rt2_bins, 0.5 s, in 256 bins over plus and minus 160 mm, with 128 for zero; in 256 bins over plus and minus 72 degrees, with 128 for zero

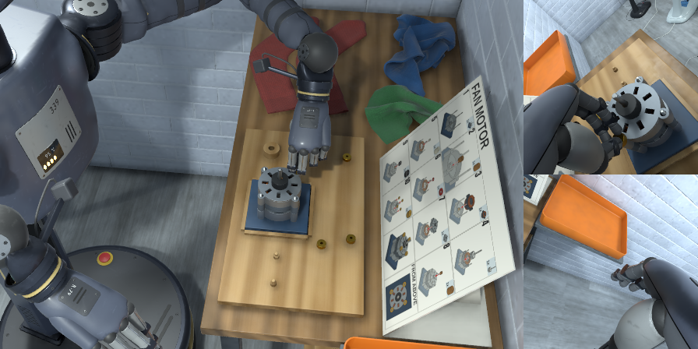R 404 -270 278, 0 0 -100, 100 0 0, 96, tips 15 -12 123, 21 106 124, 4 106 125, -13 107 122, -28 104 102. L 489 226 121, 0 0 -100, -24 97 0, 0, tips 15 -41 122, 22 -57 123, 5 -51 121, -10 -41 60, -22 -40 54. Camera 721 -523 1049, -24 58 -78, 92 38 0

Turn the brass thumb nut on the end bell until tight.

0 128 128 128 128 128 128 0 128 128 128 128 128 128 128 128 128 128 128 128 128 128 128 128 128 128 128 128 185 200 128 134 129 128 126 129 129 123 129 128 128 132 128 128 130
